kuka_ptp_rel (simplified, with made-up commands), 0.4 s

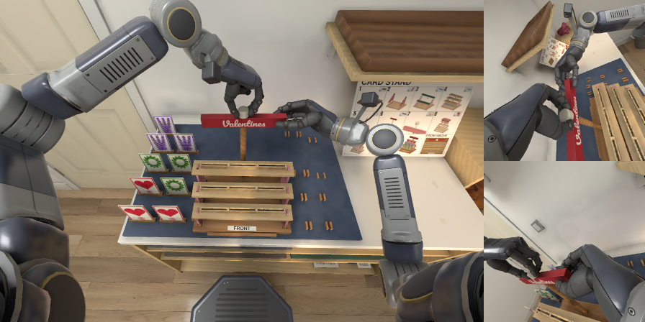R joints 58 31 -54 102 83 -61 34, 507 -98 306, -2 97 -26, 100 2 -1, 18, tips 15 31 124, 21 63 126, 4 64 125, -12 64 122, -27 66 109. L joints 26 91 -72 84 96 -72 -12, 504 -5 337, 0 1 -100, -34 94 1, 20, tips 17 -29 124, 23 -62 125, 6 -65 125, -10 -41 59, -21 -40 53. Torso joints 631. Base. Head 0 54. Camera 106 0 682, 58 0 -81, 0 -100 0

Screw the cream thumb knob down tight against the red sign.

R: PTP_REL {A1 -0.01, A2 -0.01, A3 0.01, A4 -0.14, A5 0.08, A6 0.01, A7 -0.14}
R: GRIP(17.6)
L: PTP_REL {A1 -13.64, A2 -0.52, A3 4.24, A4 -26.53, A5 13.69, A6 -23.97, A7 -50.94}
L: GRIP(5.0)
L: SET_thumb({thumb_x -2.7, thumb_y 3.9, thumb_z 1.1})
L: SET_index({index_x 1.1, index_y -1.6, index_z 1.0})
L: SET_middle({middle_x 0.3, middle_y -1.8, middle_z 1.2})
L: SET_ring({ring_x 0.0, ring_y -0.7, ring_z -1.5})
